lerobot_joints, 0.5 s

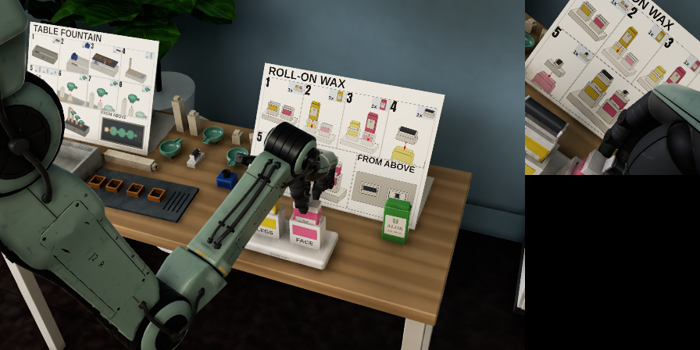R joints 13 10 103 11 -76 -16, 645 -72 148, 1 1 -100, 100 7 2, 18, tips 20 37 148, 31 74 150, 8 75 149, -13 52 67. Torso joints 759. Camera -174 -450 967, 67 39 -64, 46 -89 -6
{"j1.pos": 13.4, "j2.pos": 10.1, "j3.pos": 103.2, "j4.pos": 11.3, "j5.pos": -76.3, "j6.pos": -16.1, "grip.pos": 16, "thumb_x.pos": 19.6, "thumb_y.pos": 37.2, "thumb_z.pos": 147.9, "index_x.pos": 31.0, "index_y.pos": 74.4, "index_z.pos": 149.7, "middle_x.pos": 8.4, "middle_y.pos": 74.7, "middle_z.pos": 148.8, "ring_x.pos": -13.4, "ring_y.pos": 51.8, "ring_z.pos": 67.0, "t1.pos": 758.9}

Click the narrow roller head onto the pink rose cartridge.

{"j1.pos": 13.4, "j2.pos": 10.3, "j3.pos": 103.8, "j4.pos": 11.3, "j5.pos": -77.1, "j6.pos": -16.0, "grip.pos": 3, "thumb_x.pos": 23.6, "thumb_y.pos": 73.2, "thumb_z.pos": 132.9, "index_x.pos": 28.0, "index_y.pos": 55.7, "index_z.pos": 142.7, "middle_x.pos": 7.4, "middle_y.pos": 58.7, "middle_z.pos": 141.8, "ring_x.pos": -13.5, "ring_y.pos": 51.9, "ring_z.pos": 66.9, "t1.pos": 759.2}
